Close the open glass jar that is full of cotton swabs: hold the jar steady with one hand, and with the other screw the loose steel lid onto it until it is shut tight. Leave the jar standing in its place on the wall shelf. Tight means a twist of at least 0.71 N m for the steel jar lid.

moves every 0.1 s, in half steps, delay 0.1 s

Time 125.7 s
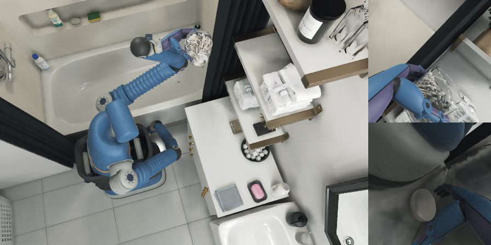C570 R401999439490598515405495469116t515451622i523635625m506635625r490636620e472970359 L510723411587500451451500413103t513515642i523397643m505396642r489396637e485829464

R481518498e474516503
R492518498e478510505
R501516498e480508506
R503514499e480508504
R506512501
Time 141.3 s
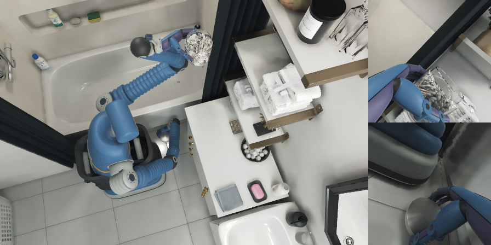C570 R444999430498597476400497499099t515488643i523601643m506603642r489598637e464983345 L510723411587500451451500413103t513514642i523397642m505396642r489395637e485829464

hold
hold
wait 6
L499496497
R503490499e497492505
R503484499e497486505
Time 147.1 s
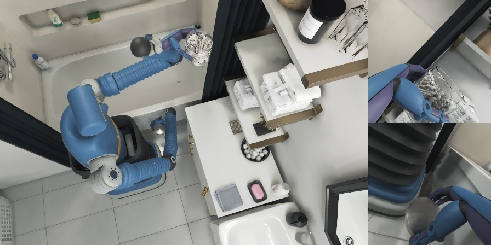C570 R438999428497597475400497499098t515488642i523601642m506602642r490599638e464932334 L510723411587500451451500413103t513514642i523397642m505396642r489395637e478827473

R498470499e477480502 Le489510510
R500466500e479476503 L499498497e486510511
R500462500e479470503 Le484510510
R498458499e479466503 Le484510510
R499456497e479464503 Le482508509
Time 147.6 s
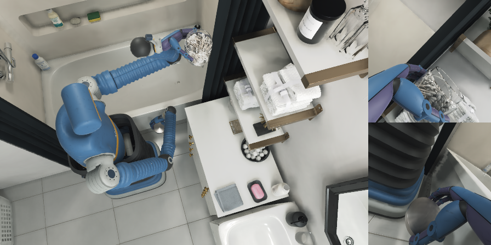C570 R439999428497597475400497499098t515488642i523601642m506602642r490599638e459926333 L510723411587500451451500413103t513514642i523397642m505396642r489395637e475827475

R496456498e479464503 Le482508509
R498454499e480464504 Le482508509
R498454499e483464503 Le482508509
R498454499e483464503 Le480506508
R498454499e483464503 Le480506510
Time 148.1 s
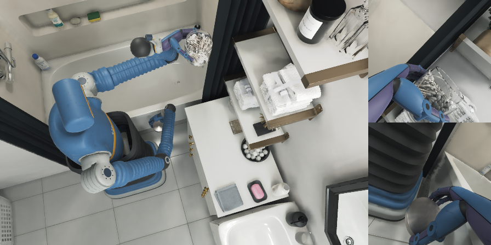C570 R439999428497597475400497499098t515488642i523601642m506602642r490599638e454917333 L510723411587500451451500413103t513514642i523397642m505396642r489395637e471827476

R498456499e482462505 Le480506510
R501458498e484462506 Le478506509
R498460499e483462507 L498494495e478504509
R496466498e482462509 Le478504509
R499470497e482462509 Le478504509
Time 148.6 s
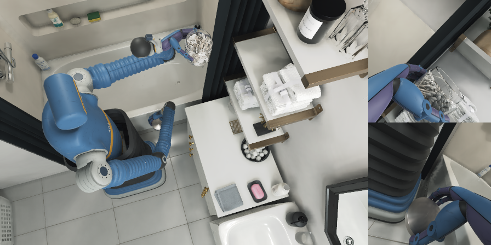C570 R438999428497597476400497499098t515488642i523601642m506602642r490599638e449906333 L510723411587500451451500413103t513514642i523397642m505396642r489395637e465826479

R499474497e485472508 L497494496e480504508
R496478498e487482505 Le486506507
R498484499e489490504
R501486498e489494504
Re491498505
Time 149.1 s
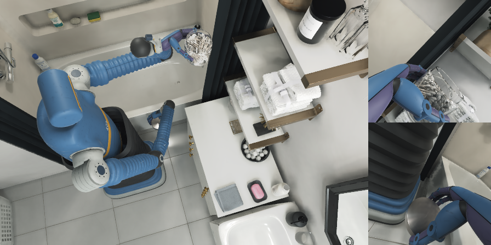C570 R438995428497597475400497499098t515488642i523601642m506602642r490599638e446901333 L510723411587500451451500413103t513514642i523397642m505396642r489395637e463826480

hold
hold
hold
hold
R499490497
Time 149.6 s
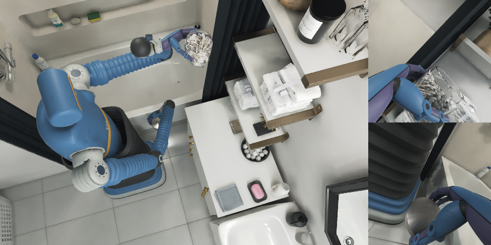C570 R438994428498597475400497499098t515488642i523601642m506602642r490599638e445901333 L510723411587500451451500413103t513514642i523397642m505396642r489395637e463826480

R498482495t502517502r500497500e516494494
R500470491500502500500e534490485
R502460487500504500500e544484477
R501448485502506501500e557478469
R498436481502508501500e564472464
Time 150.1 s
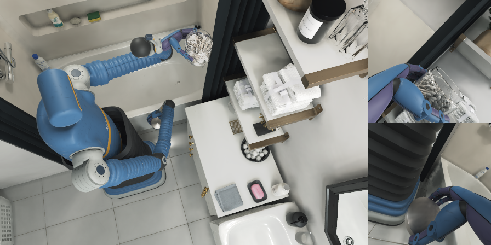C570 R438986426497597476400498501098t516488642i523601642m506602642r489598638e455898327 L511723411587500451451500413103t513514642i523397642m505396642r489395637e463826480

R498422477500510500500e554480457
R499412473499510502500e538490449
R501404470499512502500e530494446
R503398466499512502500t500517502i499490501e528492445
R504396464499512502500
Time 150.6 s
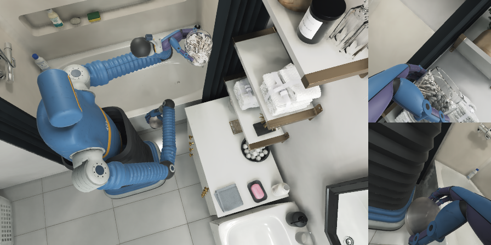C570 R438966420496597477401498510098t516488642i523601642m506602642r489598638e464895316 L510723411587500451451500413103t513514642i523397642m505396642r489395637e463826480

R507398461500514500500
R513398460500514500500
R516396457499514502500
R517396455499514502500
R521396452497516501500t499517502
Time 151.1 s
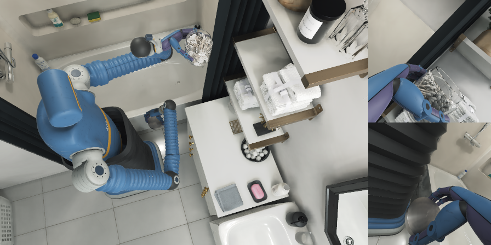C570 R441939409492597478403497522098t516488642i523601642m506602642r489598638e471892300 L510723411587500451451500413103t513514642i523397642m505396642r489395637e463826480

R521396450497516501500
R523396451500516500500
R526398450500516500500
R528398451499516502500
R530398452499516502500
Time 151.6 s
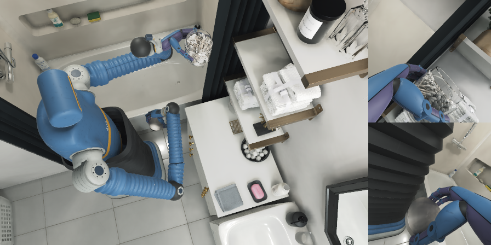C570 R447912396489597479407498536098t515488642i523601642m506602642r489599638e478887285 L510723411587500451451500413103t513514642i523397642m505396642r489395637e463826480

R531400453499514502500
R536400453498514499500
R539400455498516499500
R541402455499516502500
R544404454499516502500
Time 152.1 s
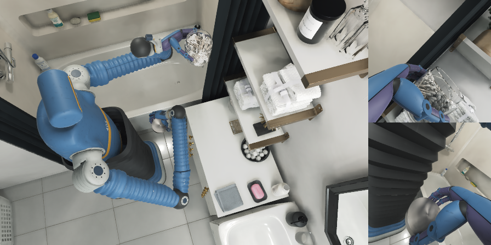C570 R458884383486597481414497551098t515488642i523601642m506602642r489599638e487876271 L511723411587500451451500413103t513514642i523397642m505396642r489395637e463826480

R546404455498514499500
R547404458498514499500
R547404458499516502500
R548404459499516502500t502517503 Li499530500
R548402459500514500500
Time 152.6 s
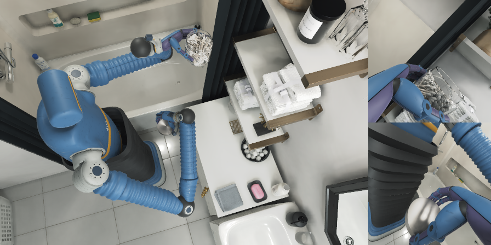C570 R469861373483597483421497562098t515488642i523601642m506602642r489599638e493866263 L511723410587500451451500413103t513514642i523397642m505396642r489395637e463826480

R548402461498514499500
R546402464498514499500
R544402468500512500500
R544400472500512500500e532426475
R543398474497512501500e535406468
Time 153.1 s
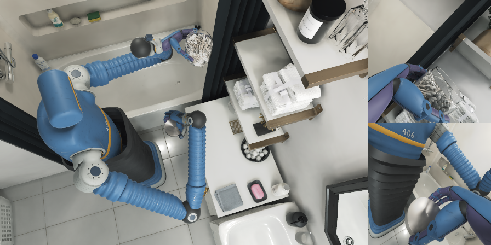C570 R482835364481597486429497571099t516488643i523601642m506602642r489599638e500851256 L511723410587500451451500413103t513514642i523397642m505396642r489395637e463826480

R544396477497510501500t500517502e532414480
R543396480500510500500
R541396484500510500500
R542394487500510500500
R542394487500510500500e523434509 L496496500
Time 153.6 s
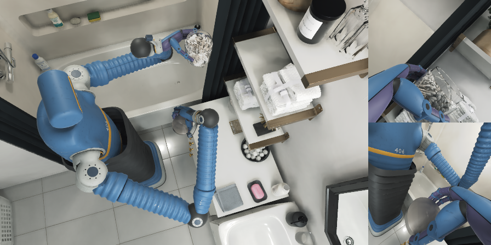C570 R496805358479597487438497578099t515488642i523601642m506602642r489599638e509827252 L511723410587500451451500413103t513514642i523397642m505396642r489395637e463826480

R542394487500510500500e520404490 L496500500
R542394487498508499500e518404486 L496504498
R540394486499508497500e516420503 L495506496500502500500
R538396489501508498500 L496512494
R537396493500508500500e513436515 L499516493
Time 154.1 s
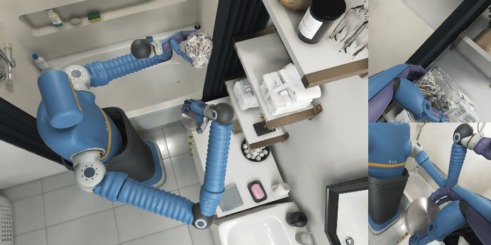C570 R508778354479597489444497583099t515488642i523601642m506602642r489599638e514805252 L511726409587500451451500413103t513514642i523397642m505396642r489395637e462828479

R535398497500508500500e508412506 L500518491500502500500
R529398499498508499500e506408507 L498518490
R524398500499508497500e507424519 L497518492500502500500
R520402505501506498500e509440533 L497520492500502500500
R517406510500506500500e508442539 L499522493500502500500
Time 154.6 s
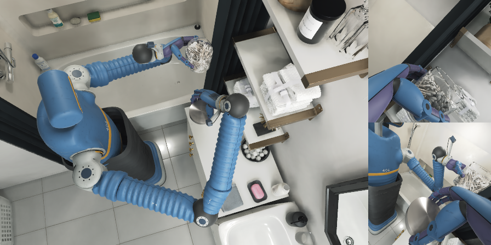C570 R516754353478597490450497586099t515488642i523601642m506602642r489599638e516786254 L511731406586500450450500414103t513514642i523397642m506396642r489395637e461832479

R516400512e504430537 L499512493
R512412512500504500500e498424523 L497522492500502500500
R510414511501504498500e492422516 L498518490500504500500
R506424510501504498500e494436522 L496516489
R505440509 L498520490500502500500
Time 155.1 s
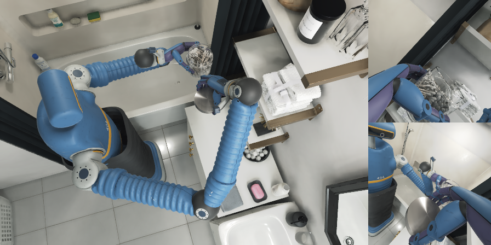C570 R521730356477597491453497588099t515488642i523601642m506602642r489599638e515767261 L512737404585500448448500415103t512514642i523397642m506396642r489395637e458838478

R506446510500502500500t499517502 L501512494
R506458507 L500510496
R500470504499502497500 L497506496
R496480503 L495502497500502500500
hold
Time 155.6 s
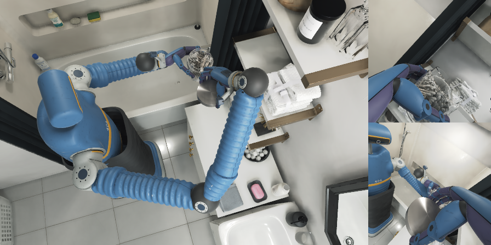C570 R522720358477597491455497589099t514488642i523601642m506602642r489599638e515758266 L512742402585500447447500415103t512514642i523397642m506396642r489395637e457843477

hold
R497496501 L497494501
Rt502517502m501494501
hold
hold
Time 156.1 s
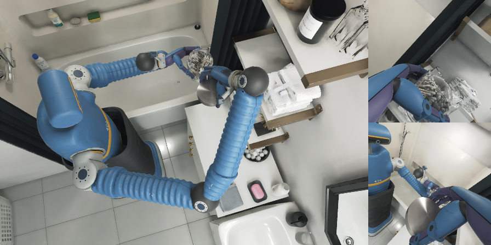C570 R523719358478597492455497589098t515488642i523601642m506602643r489599638e515757267 L512742402584501447447500416103t512514642i523397642m506396642r489395637e457843477

R493496501 L496496503t505457503
R492496503 L495496506
hold
hold
hold
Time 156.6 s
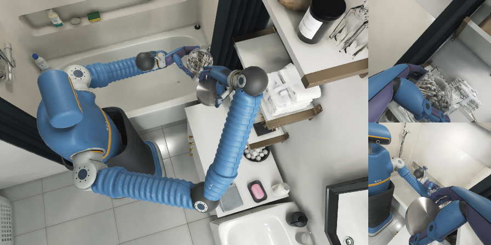C570 R522719358478597491455497589098t515488642i523601642m506602643r489599638e515757267 L512742403584501446446500416103t513515642i523397642m506396642r489395637e456843478

Re499500497
Re491482482
Re481462466
Re477458465
Re477458469
Re476458471
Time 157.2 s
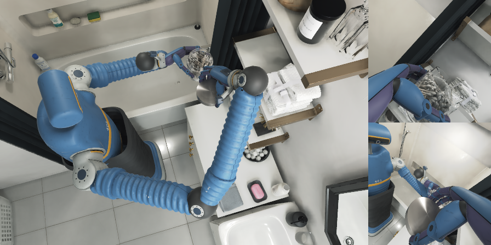C570 R522719358478597491454498589098t515488642i523601642m506602643r489599638e511750261 L512742402584500447447500416103t513515642i523397642m506396642r489395637e456844478

Re475456473
Re477460478
hold
hold
R496498503
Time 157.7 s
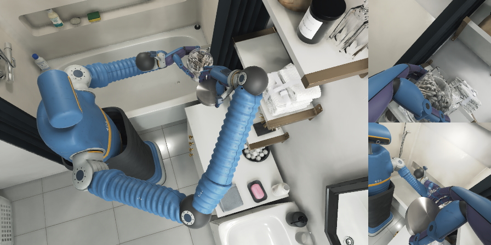C570 R522719358478597491455497589098t515488642i523601642m506602643r489599638e505739254 L512742402584501446446500416103t513515642i523397642m506396642r489395637e456844478

hold
hold
L496494494
L498494486
R496496500 L502494472501502498500e508502488
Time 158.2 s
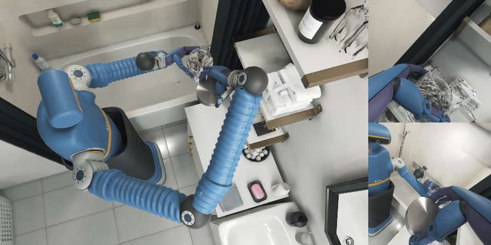C570 R522719358478597492455497589098t515488642i523601642m506602643r489599638e505739254 L512742402584501446446500416103t513515642i523397642m506396642r489395637e457843477

L506494459501506498500e513500482
L510494447500506500500e522500468
L511496439498506499500e523498460
L512494433498508499500e524498458
L510494432500508500500e523494465
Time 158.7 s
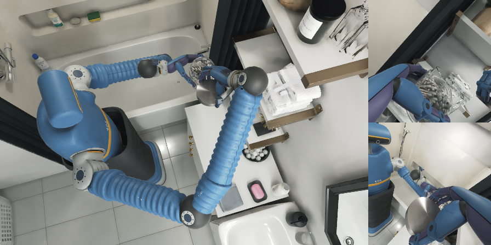C570 R522719358478597492455497589098t515488642i523601642m506602643r489599638e505739254 L515741388582500443443500418103t513515642i523397642m506396642r489395637e463841467

L511494434500508500500e519472489
L511492434500508500500e517462501
L510494436500506500500e516452508
L510494436501506498500e515454505
L509494444501506498500e513458506
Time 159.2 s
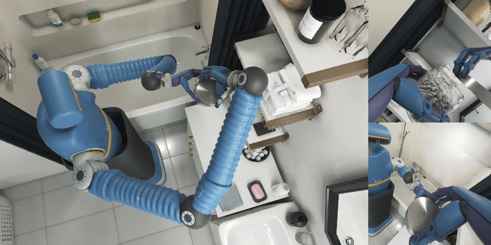C570 R522719358478597492455497589098t515488642i523601642m506602643r489599638e505739254 L519741371578500438438500422103t513515642i523397642m506396642r489395637e468833465

Ri500490501m499494500 L506494454500506500500e510460511
L503494470e506474510
L501494483500504500500e503492499
hold
L496494500
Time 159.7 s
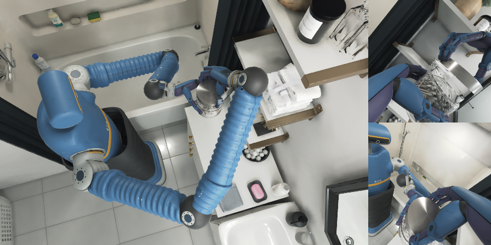C570 R522719358478597492455497589098t515488642i523601643m505602643r489599638e505739254 L522741359575500434434501425103t513515642i523397642m506396642r489395637e471823465

hold
hold
R494500504497500496500
R493504506495500491500e496492503
R489506508494500488500
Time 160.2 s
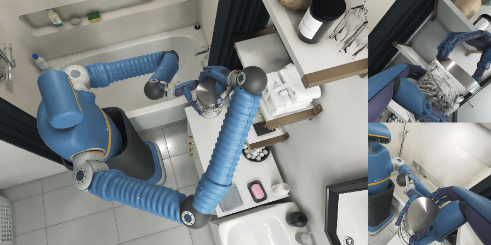C570 R522720358479597490455499589098t515488642i523601643m505602643r489599638e505739254 L522741359575500434434501425103t513515642i523397642m506396642r489395637e471823465

R489506510494500488500
R491508509494500493500
R496508505 L496496503
R497506501
R497504501
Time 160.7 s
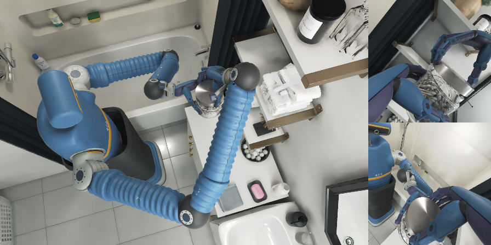C570 R521723359485598486455506589098t515488642i523601643m505602643r489599638e504738254 L522741359575500434434501425103t513515642i523397642m506396642r489395637e471824465

R498504499
R497502496
R498502495
R500502496
R500500496504500502500
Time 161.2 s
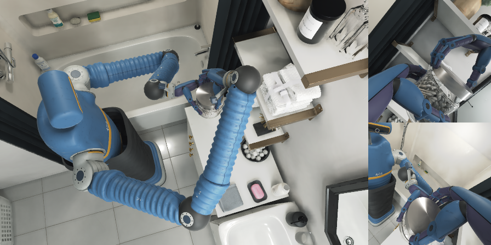C570 R522725357485598487455505589098t515488642i523601643m505602643r489599638e504739253 L521741359575500434434501425103t513515642i523397642m506396642r489395637e471824465

R499500497507500503500
R497500496511500505500 Lt503457503
R496500498511500505500
R497502501511500505500
R496502503509500504500e502514490
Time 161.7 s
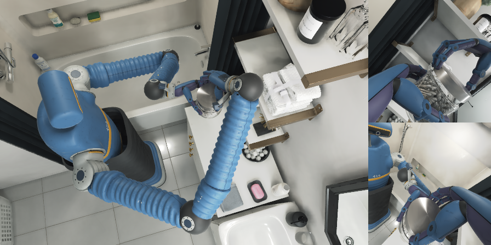C570 R523725357482598494455497589098t516488642i523600643m505602643r489598638e505743250 L522741359575500434434501425103t511515642i523398642m505396642r489395637e471824465

R496504505t500518503i499491501m501495500 Lt506456503
R493506506
R493508506 Lt508457503
R495506506
Lt510457503
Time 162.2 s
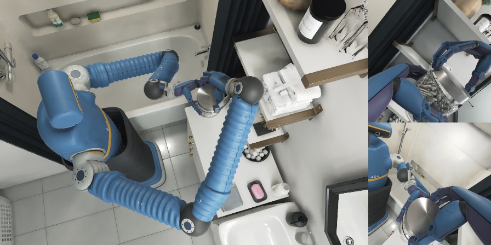C570 R522727357481598497455494589099t516486642i523599643m506601643r489597638e505744248 L521742359575500434434501425103t509515642i522398643m505396642r489395637e471824466

R496504505
Rt499520503m500497500r500499499
hold
R493500506i499493500r501500500
R494494504r501501500 L496490498498500499500
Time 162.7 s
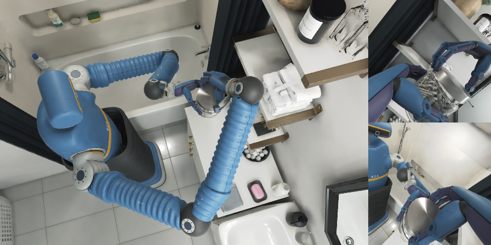C570 R523727357481598496455494589099t516486642i523599643m506601643r489597637e505744248 L521742359575500434434501425103t511515642i522398642m505396642r489395637e471824466

R495486502500498500500
R496486500m501496500r500498500 L498492499
R496490500
R496494498
hold
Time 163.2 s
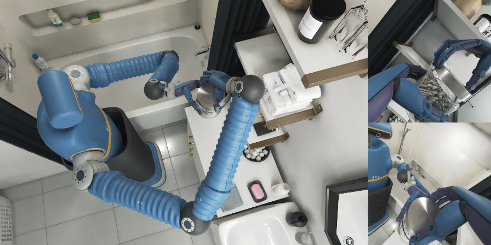C570 R523725356481598496454494589099t514488642i523601643m506603643r490599637e505743249 L522741359575500434434500425103t514515642i522398642m505397642r490396637e472824465

Rt502517502i499490501m500494500r500496500
hold
hold
R495496502502500501500 Lt503456503r500506500
R495498502
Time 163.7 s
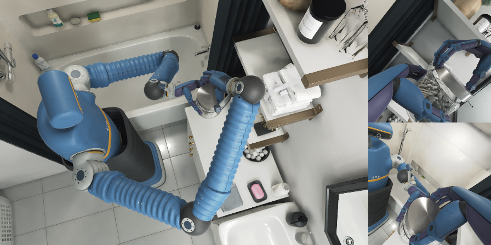C570 R523725356481598497454494589098t515488642i523601643m506603642r490599637e505743249 L522741359575500434434500425103t515515642i523398642m505397642r490396637e472824465

R496502500504500502500
R497504501
R496504503
R494504504
R494504504
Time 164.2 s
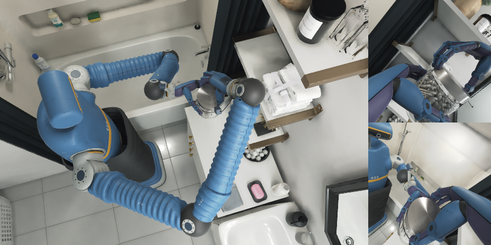C570 R523726356479598499454492589098t515488642i523600643m506602642r490599637e505745248 L522741359575500434434500425103t513516642i523398642m505397642r489396637e471824465

R494502504
R495500502
R496500503
R496500503
hold
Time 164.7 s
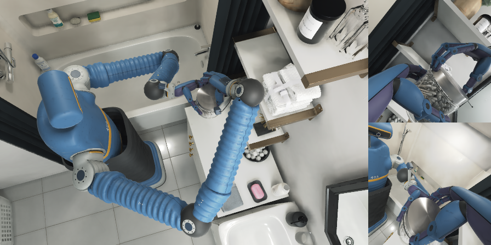C570 R522728357479598499454492589098t515488642i523600643m506602642r489599637e505746247 L522741359575500434434500425103t513516642i523398642m505397642r489396637e471824465

hold
hold
Lt503455502i499528499r500508501
Rt502518502
hold
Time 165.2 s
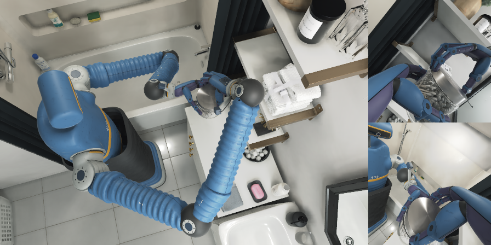C570 R522728357479598499454492589098t515488642i523600643m506602642r489599637e505746247 L522741359575500434434500425103t513515642i523398642m505397642r489396637e471824465

R495496502500506500500t503531502i499482500m500490500r500496501
R495496502502516501500t503541501i499476500m500487500r500495501e493498483
R496494500502526501500t503542501r500493500
R494494499500532500500t503543499i498475499m501486499
R493496501499536502500r500493500
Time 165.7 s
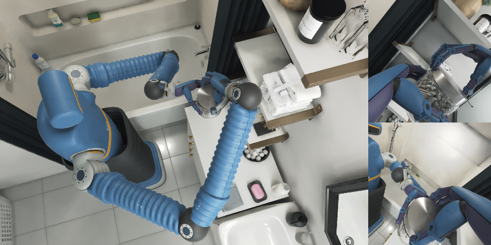C570 R522728357479598502467491594097t515489642i523600643m506602643r489598637e503746244 L522741359575500434434500425103t512515642i523398642m505396642r489396637e471824465

R495496502501540503500r500492500
R495496502502540501500e478490463
R495496502500538500500
R495494502500538500500
R495496502502538501500
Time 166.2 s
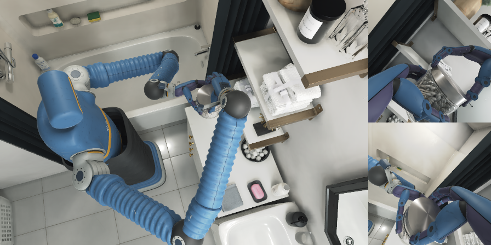C570 R522728357479597509501491600097t515489642i523600643m506602642r489598637e498743234 L522741359575500434434500425103t512515642i522397642m505396642r489396637e471824465

R495496502502538501500
R495496502499538502500e475484473
R495494502499538502500
R494494504500538500500
R495496502502538501500
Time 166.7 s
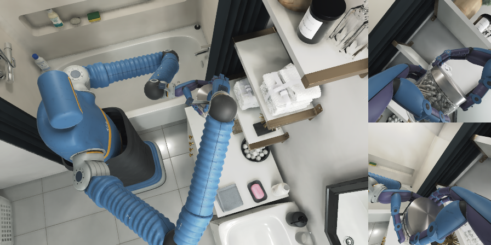C570 R522728357482597516536491593097t515490642i523600642m506602642r489598637e491739227 L522741359575500434434500425103t513515642i522397642m505396642r489396637e471824465

R495496502502538501500
R495496502500538500500e476478484
R496496503500538500500
R494494504499538502500
R494496504499538502500
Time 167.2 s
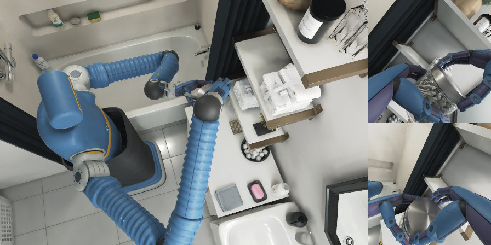C570 R522728358488597522568492573097t515490642i523600642m506602642r489598637e484732222 L522741359575500434434500425103t513515642i522397642m505396642r489396637e471824465

R496496505500538500500
R496496503500538500500e480472499 Lt502456503
R496496503500538500500
R495494502500538500500
R495494502499538502500
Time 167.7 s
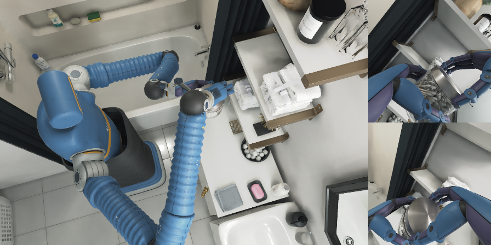C570 R522728358494597525588493548097t516489642i523600643m506602642r489598637e480726222 L522741359575500434434500425103t512515642i522397642m505396642r489396637e471824465

R496496505499538502500
R496496505500538500500e486466515
R496496503500538500500
R495494502499538502500
R496496505497538501500
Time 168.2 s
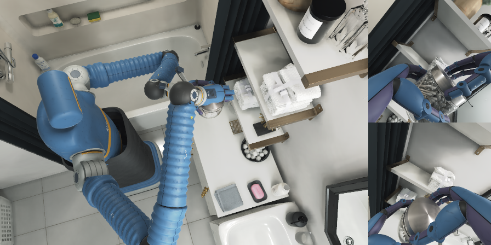C570 R522728358501596527599494514097t516489642i523600643m506602642r489598637e476718225 L522741359575500434434500425103t512515642i522397642m505396642r489395637e471824465

R497496505498538499500
R496496503500540500500e489466528
R496494503499540502500
R496494503497538501500
R496494503497538501500
